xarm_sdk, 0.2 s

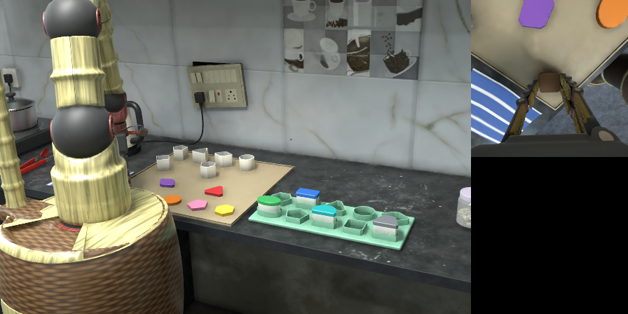R 426 304 32, 0 0 -100, -70 -71 1, 48. Camera -730 -866 709, 79 51 -35, 53 -85 -5
arm.set_servo_cartesian([425.7, 303.8, 32.4, 179.7, 0.0, -44.6])
arm.set_gripper_position(308)

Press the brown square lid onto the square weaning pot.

arm.set_servo_cartesian([438.1, 306.2, 59.7, 179.8, 0.0, -44.6])
arm.set_gripper_position(245)
